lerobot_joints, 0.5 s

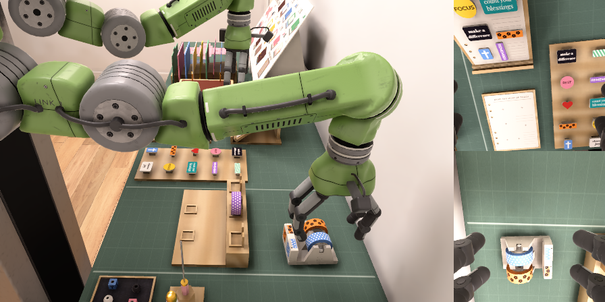R joints -8 17 55 30 135 127 -47, 603 -120 959, 0 1 -100, -98 -18 0, 80, tips 18 -48 147, 18 48 146, -18 48 147, -18 -48 146. L joints 27 -37 93 61 68 -158 131, 392 357 1015, 0 0 -100, 0 -100 0, 126, tips 18 74 147, 18 -74 147, -18 -74 147, -18 74 147. Torso joints 776. Base. Camera 480 -548 1386, -10 82 -56, 99 13 2
{"right_j1.pos": -8.2, "right_j2.pos": 16.9, "right_j3.pos": 55.2, "right_j4.pos": 29.9, "right_j5.pos": 135.2, "right_j6.pos": 127.2, "right_j7.pos": -47.1, "right_grip.pos": 63, "right_thumb_x.pos": 18.4, "right_thumb_y.pos": -48.0, "right_thumb_z.pos": 146.6, "right_index_x.pos": 18.4, "right_index_y.pos": 47.9, "right_index_z.pos": 146.3, "right_middle_x.pos": -18.4, "right_middle_y.pos": 47.7, "right_middle_z.pos": 146.6, "right_ring_x.pos": -18.4, "right_ring_y.pos": -47.6, "right_ring_z.pos": 146.5, "left_j1.pos": 27.1, "left_j2.pos": -37.0, "left_j3.pos": 92.9, "left_j4.pos": 60.5, "left_j5.pos": 68.5, "left_j6.pos": -157.7, "left_j7.pos": 131.4, "left_grip.pos": 100, "left_thumb_x.pos": 18.4, "left_thumb_y.pos": 74.0, "left_thumb_z.pos": 146.6, "left_index_x.pos": 18.4, "left_index_y.pos": -74.1, "left_index_z.pos": 146.5, "left_middle_x.pos": -18.4, "left_middle_y.pos": -74.1, "left_middle_z.pos": 146.5, "left_ring_x.pos": -18.4, "left_ring_y.pos": 74.1, "left_ring_z.pos": 146.5, "t1.pos": 776.1, "forward.pos": 0.0, "left.pos": 0.0, "turn_left.pos": 0.0}

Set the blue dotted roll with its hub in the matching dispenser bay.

{"done": true}
